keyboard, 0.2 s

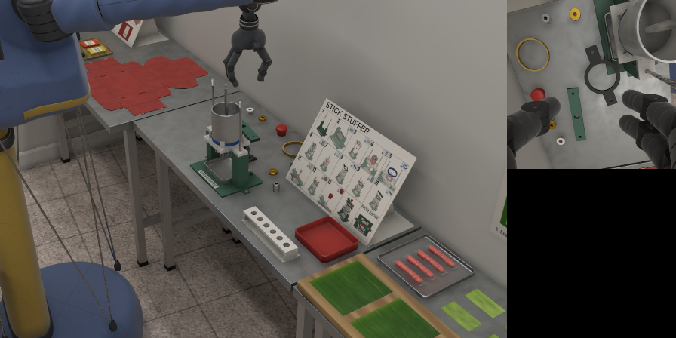R -10 1025 2081, -2 100 4, -96 -1 -28, 67, tips 0 -46 180, 15 43 181, -15 43 181. Base. Camera 1330, 1 56 83, 100 -1 0

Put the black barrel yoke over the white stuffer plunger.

> z78 thumb 0 -26 -5 index 0 23 -4 middle 0 22 -4
